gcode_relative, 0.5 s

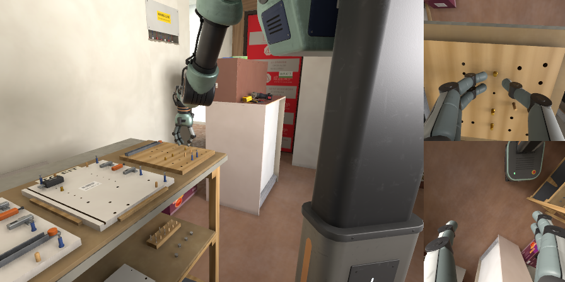R 352 -380 279, 0 0 -100, 0 100 0, 126, tips 0 -75 146, 12 74 147, -12 74 147. L 591 323 70, 8 1 -100, -60 -80 -6, 25, tips 0 22 145, 12 -20 146, -12 -21 146. Base. Camera -464 361 393, 95 -15 -29, -16 -99 0

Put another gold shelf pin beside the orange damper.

T2 G91 G1 X0.1 Y-0.3 Z-15.9 A0.0 B0.0 C0.0 S16.7
T2 M100 (thumb) 0.0 -3.6 0.0
T2 M100 (index) 0.0 4.6 0.4
T2 M100 (middle) 0.0 3.5 -0.1
